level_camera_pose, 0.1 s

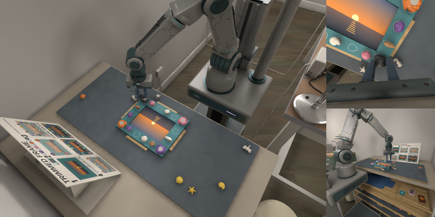R -131 771 627, 0 100 0, -100 0 7, 24. Base. Camera 864, -3 82 58, 100 4 0
R467693407500600500400500507024 B500500500

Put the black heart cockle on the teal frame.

R477693397500600500400500503000
